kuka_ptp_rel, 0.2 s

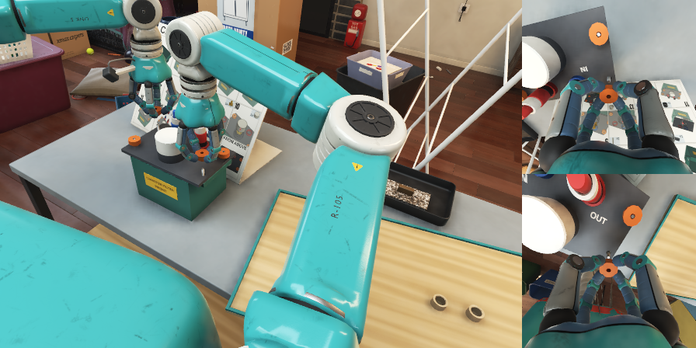R joints 104 28 -65 82 100 -101 -165, 458 -12 174, 0 0 -100, -46 -89 0, 20, tips 0 -16 122, 16 0 122, 0 17 123, -17 0 122. L joints 110 44 -86 70 -69 91 163, 558 157 175, 0 0 -100, -42 91 1, 19, tips 0 16 122, 17 0 122, 0 -17 122, -16 0 122. Torso joints 309. Base. Camera -12 -280 566, 74 23 -63, 35 -94 6

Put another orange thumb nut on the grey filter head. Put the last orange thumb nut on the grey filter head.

R: PTP_REL {A1 -0.24, A2 0.00, A3 -0.09, A4 0.19, A5 -0.18, A6 0.18, A7 0.07}
R: GRIP(4.8)
L: PTP_REL {A1 -0.23, A2 -0.06, A3 -0.06, A4 0.15, A5 -0.13, A6 -0.28, A7 0.11}
L: GRIP(5.0)
